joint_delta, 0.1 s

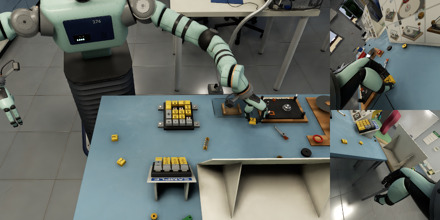R joints 49 90 -23 128 94 -76 62, 494 -268 929, 3 2 -100, 95 30 4, 32, tips 13 17 105, 18 62 105, 3 62 106. L joints 58 64 -26 73 66 -108 106, 633 521 857, 2 4 -100, -46 -89 -5, 16, tips 13 -24 104, 17 -53 106, 3 -53 105. Torso joints 151. Base. Camera 1173 62 1575, -67 16 -72, 24 97 0

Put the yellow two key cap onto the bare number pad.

R501500500500501499500500t500500500i500501500m500500500 L441568520607549593367485t501489496i500508498m500504499 B500500500
